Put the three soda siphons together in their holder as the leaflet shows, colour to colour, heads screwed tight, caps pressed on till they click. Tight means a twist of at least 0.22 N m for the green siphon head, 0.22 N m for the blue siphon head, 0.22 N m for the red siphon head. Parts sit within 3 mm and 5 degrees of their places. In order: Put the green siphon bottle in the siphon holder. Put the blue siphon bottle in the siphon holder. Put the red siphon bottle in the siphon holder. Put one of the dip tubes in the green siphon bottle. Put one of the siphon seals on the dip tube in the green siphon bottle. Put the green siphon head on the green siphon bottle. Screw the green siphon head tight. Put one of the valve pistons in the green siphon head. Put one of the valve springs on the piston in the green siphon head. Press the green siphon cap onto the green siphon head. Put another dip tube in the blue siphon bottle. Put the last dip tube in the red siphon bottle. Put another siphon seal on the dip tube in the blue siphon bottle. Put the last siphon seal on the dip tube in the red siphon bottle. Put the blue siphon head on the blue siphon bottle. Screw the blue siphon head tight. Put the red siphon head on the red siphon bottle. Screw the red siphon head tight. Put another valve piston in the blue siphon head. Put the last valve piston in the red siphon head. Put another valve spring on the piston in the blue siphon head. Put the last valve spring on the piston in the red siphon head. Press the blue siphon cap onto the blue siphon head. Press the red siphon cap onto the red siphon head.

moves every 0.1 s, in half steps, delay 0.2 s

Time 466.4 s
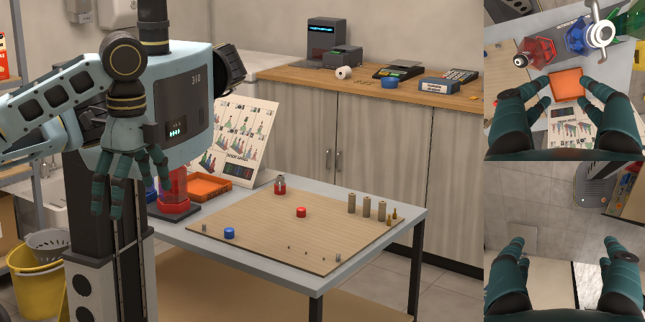C519 R456602501500600500548500588111t519434631i519566631m481566631r481434631e390582489 L440646750500600500437500578042t519529631i519471631m481471631r481529631e433612677

L515504501
L529508505500496500500
L556514510500492500500
L579520515500488500500
L606526518500486500500
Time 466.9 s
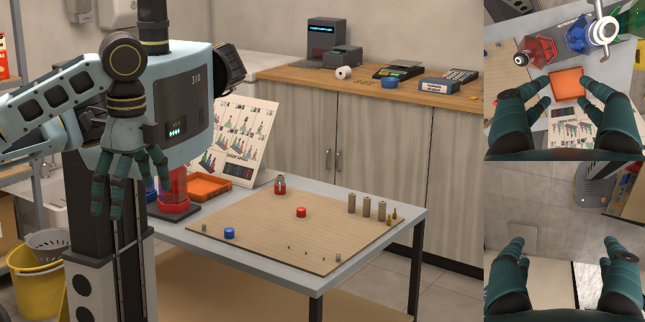C519 R456602501500600500548500588111t519434631i519566631m481566631r481434631e390582489 L443647750500600500436500577042t519529631i519471631m481471631r481529631e434613678

L624532520500482500500
L635534523500480500500
L639534523500480500500
L639534523500480500500
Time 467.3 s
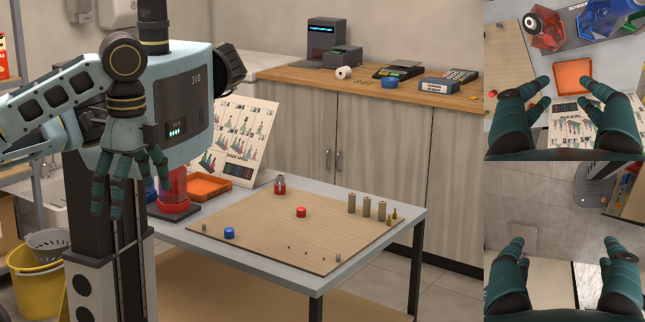C519 R456602501500600500548500588111t519434631i519566631m481566631r481434631e390582489 L460651753500600500430500571042t519529631i519471631m481471631r481529631e441617684

L637534522500482500500e573528546
L637534522502480499500
L637534522502480499500
L637534522502480499500
